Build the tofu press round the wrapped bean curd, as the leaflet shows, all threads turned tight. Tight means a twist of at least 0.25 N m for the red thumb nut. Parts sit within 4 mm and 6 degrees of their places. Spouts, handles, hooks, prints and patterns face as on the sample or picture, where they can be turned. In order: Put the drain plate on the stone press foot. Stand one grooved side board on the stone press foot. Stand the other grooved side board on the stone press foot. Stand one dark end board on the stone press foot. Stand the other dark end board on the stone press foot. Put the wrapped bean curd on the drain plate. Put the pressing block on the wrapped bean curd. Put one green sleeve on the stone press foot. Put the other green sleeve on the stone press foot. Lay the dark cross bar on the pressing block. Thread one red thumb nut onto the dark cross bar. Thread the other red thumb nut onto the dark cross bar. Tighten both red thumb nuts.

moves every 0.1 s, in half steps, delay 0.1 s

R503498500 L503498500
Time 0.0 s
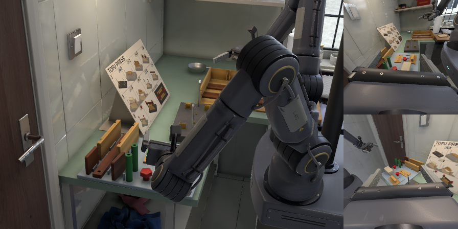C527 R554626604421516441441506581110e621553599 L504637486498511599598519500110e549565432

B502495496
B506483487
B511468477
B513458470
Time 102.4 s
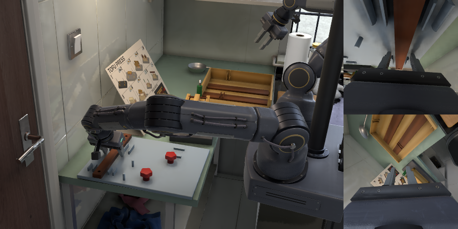C527 R594624659459585533543550425029e676568586 L456695558515584552404500527052e501615478

hold
hold
L501488498
L501472498
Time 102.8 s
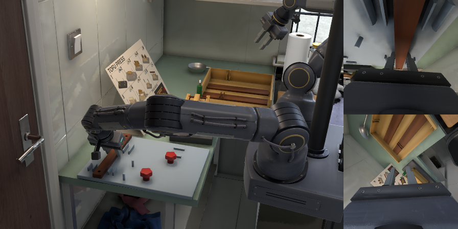C527 R594624659459585533543550425029e676568586 L457695558515584552404500527029e501615478

L503446500500498500500
L506422502
L516404512
L529398525500498500500
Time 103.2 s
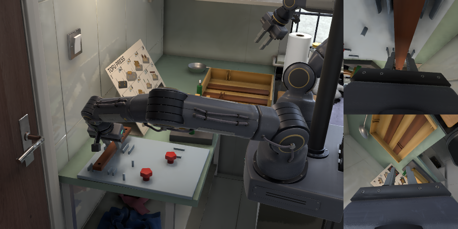C527 R594624659459585533543550425029e676568586 L457683558514584552403500526029e503606477

L546406539
L561422551500496500500
L573442563
L578458569500498500500e517460521
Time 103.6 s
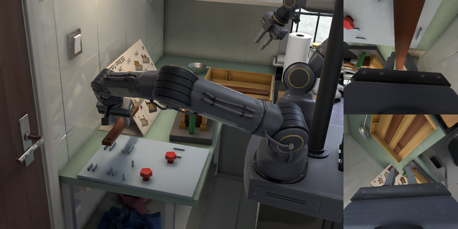C527 R595624659459585533543550425029e676568586 L466666566513584552403500524029e507595478

L582470573500498500500
L585476573
L587476574502496501500
L585478573
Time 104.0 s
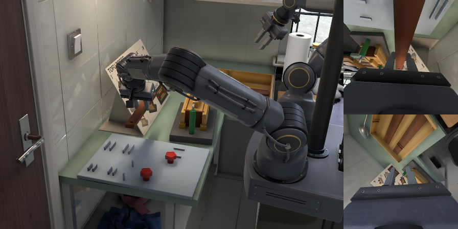C527 R594624659459585533543550425029e676568586 L482659581512584552403500523029e511587485

L588476575
L585476573501498498500
L584476571501496498500
L587476574500496500500
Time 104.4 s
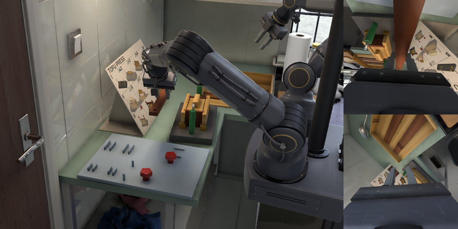C527 R594624659459585533543550425029e676568586 L502654598511584553402500520029e517578498

L588478575
L584480571502498501500
L582484570502496501500
L576490562
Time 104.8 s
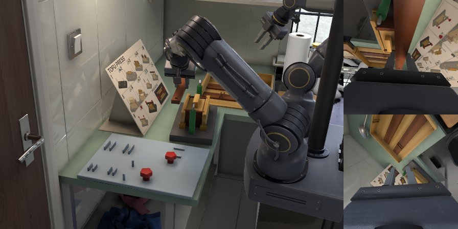C527 R595624659459585533543550425029e676568586 L518651612510584553402500518029e522574508

L560502547
L539514531
L519522515501498498500
L508522503
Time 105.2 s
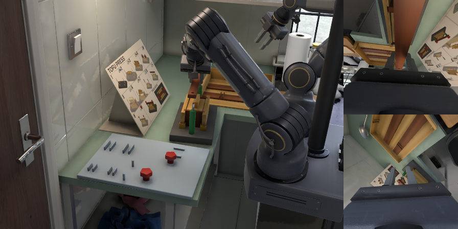C527 R595624659459585533543550425029e676568586 L531651623509584553401499517029e527572519

L502516497
L501512496
L500506497
L500502497
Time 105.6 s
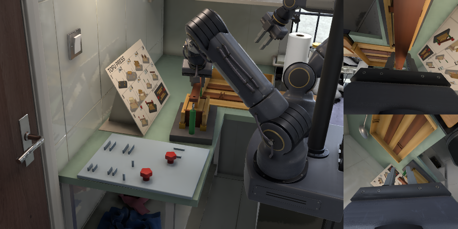C527 R595624659459585533543550425029e676568586 L532655624509584554401500516029e527573521

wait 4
L501498496
hold
L501498496
hold
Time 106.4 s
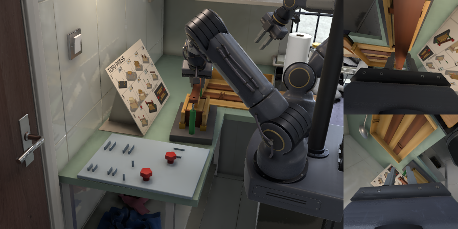C527 R595624659459585533543550425029e676568586 L532656624509584554401500516029e527573521

hold
L500506497
L501514498502502501500
L501522498
L501524498
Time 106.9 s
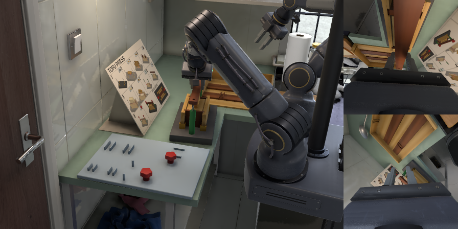C527 R595624659459585533543550425029e676568586 L532658624509584554401500517029e527574521

L500524497
L500520497
L500510497
hold
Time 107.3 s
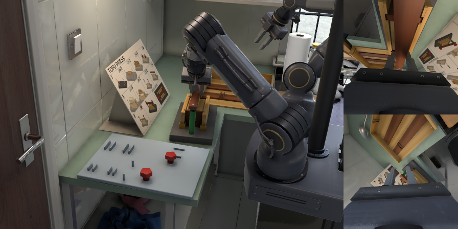C527 R595624659459585533543550425029e676568586 L531663624509584554401499517029e526576523

hold
L502502497
L501508498
L501512498
L501510498
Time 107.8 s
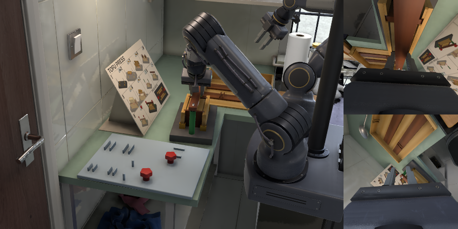C527 R595624659459585533543550425029e676568586 L531664624509584554401499517029e526576524

hold
hold
L500498497500500500500
hold
hold
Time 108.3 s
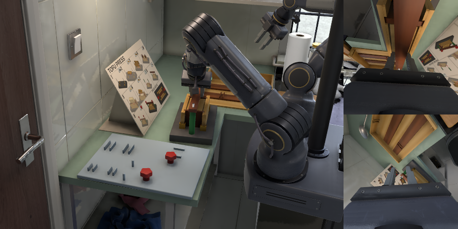C527 R595624659459585533543550425029e676568586 L531665624509584554401500517029e525577524

L502500497500500500516
hold
hold
L500498497
hold
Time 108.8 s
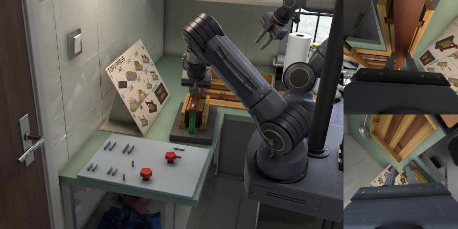C527 R595624659459585533543550425029e676568586 L532666624509584554401500517032e525577524

hold
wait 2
R494502488500500500532 L501488498
R485506478500498497500 L501476496
R471514459499496494500 L500468487500496500500
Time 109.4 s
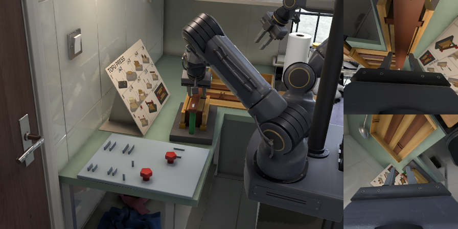C527 R594624659459585533543550425029e676568586 L531665624509584554401500517045e525577524

R458520441499494492500 L497468475497490500500
R444526425497492490500 L493470451496484499500
R435532415496492489500 L487468426494480498500e522458441
R431534410496492489500 L483470402492474497500
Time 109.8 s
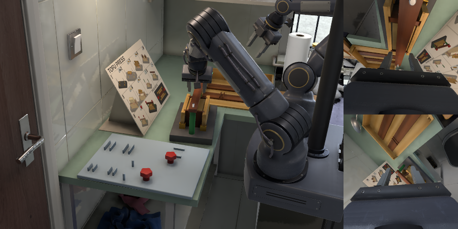C527 R586629648463588530549546426061e672565587 L531659619506585553401500511045e529571519

R432534408496490489500 L483470390492472497500
R433534411496490489500 L484472385494470498500
R433534411493490489500 L481474385493468499500
R431534410493490489500 L481474385493468499500
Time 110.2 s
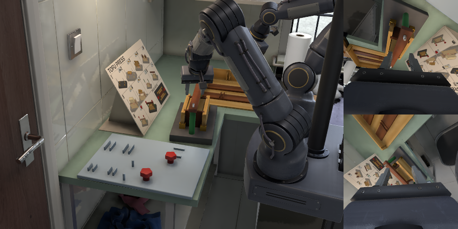C527 R571636630469591526557540428061e661558595 L527653597497587549400502491045e536561502

R433532411495490491500 L482476384494470498500
R433532411495490491500 L481478383496470499500
R432532413495490491500 L481478383496470499500
R430534411495490491500 L482476384497468500500
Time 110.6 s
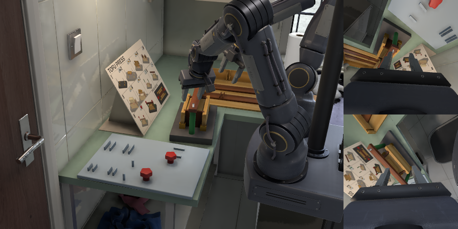C527 R557643612475595521565532431061e640552609 L522648573487589544405502468045e549554484

R431536410493490489500 L482476381497468500500
R434534412493490489500 L482478384497470500500
R433536411495490491500 L482478381497468500500
R436538413495490491500 L481478385499468502500
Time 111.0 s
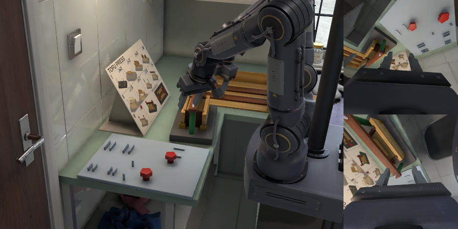C527 R542651594482597515572524435061e610553619 L518643549477589539415501448045e567551469

R437540415495490491500 L482478384500468503500
R436540416495490491500 L482476384500470503500
R438542418493490492500 L484478385500470503500
R435546418492490491500 L482476384500468503500
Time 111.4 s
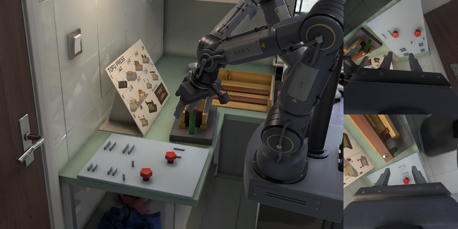C527 R528659576488599511578516439061e582561617 L514639525468589533429501430045e587553460

R438550420492490491500 L481476385502468504500
R440556422493490492500 L479476384503470505500
R444560425493490492500 L481476385503470505500
R455562441493490492500 L485480399502474504500
